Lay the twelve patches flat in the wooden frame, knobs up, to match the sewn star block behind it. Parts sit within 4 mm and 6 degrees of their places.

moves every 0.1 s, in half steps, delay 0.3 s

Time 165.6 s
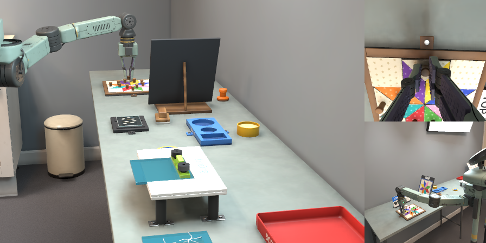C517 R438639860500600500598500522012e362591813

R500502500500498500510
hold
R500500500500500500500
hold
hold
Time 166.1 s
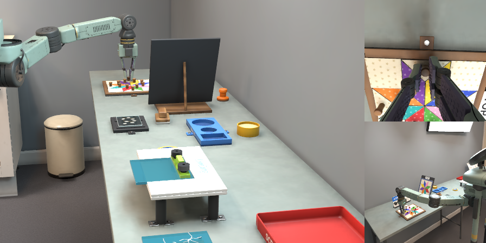C517 R438640860500600500598500522012e362591813

hold
R500486500
R500462500
R497434493
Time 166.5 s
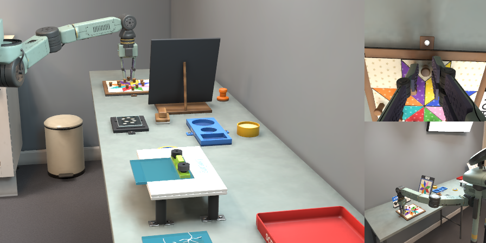C517 R438640860500600500598500522022e362591813

R490414486
R481406474500500500540
R470414461500500500540
R466430454500500500540
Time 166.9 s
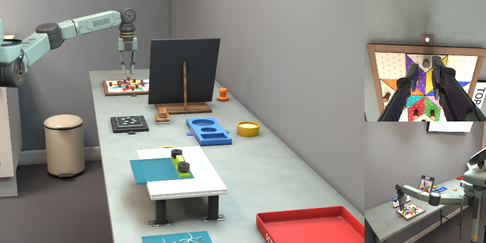C517 R438630859500600500598500522022e363587812

R466448456499500502540e461480501
R476468467499500502540
R490488486497500501540
R498498496497500501540
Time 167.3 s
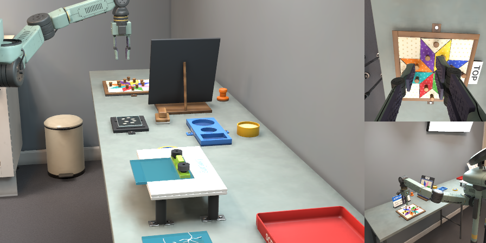C517 R432613850501600501598499522038e355578811

R501502498498500499540
R500502500500500500540
R500500500500500500540
R502500501500500500533
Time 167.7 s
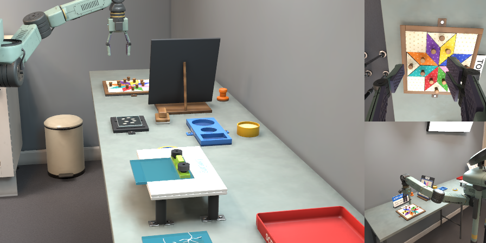C517 R430610847500600500598500522073e352577811

hold
hold
hold
hold
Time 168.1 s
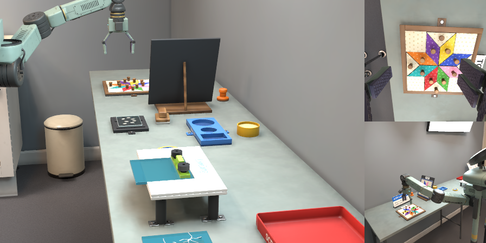C517 R430610848500600500598499522108e352577811

hold
hold
hold
hold
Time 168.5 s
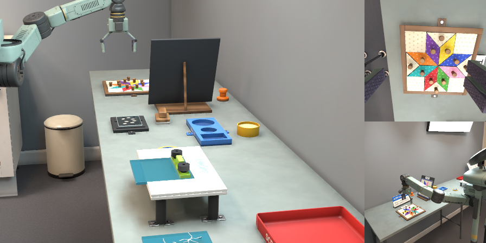C517 R430610848500600500598500522120e352577811

hold
hold
hold
hold
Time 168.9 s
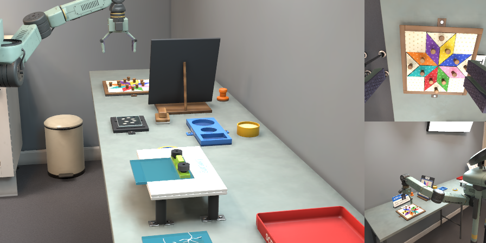C517 R430610848500600500598500522120e352577811

hold
hold
hold
hold
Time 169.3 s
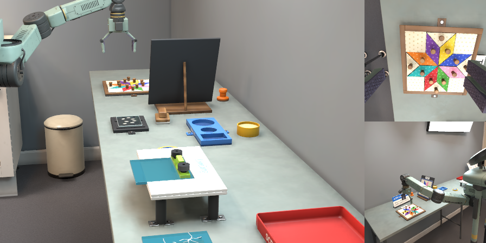C517 R430610848500600500598500522120e352577811

done
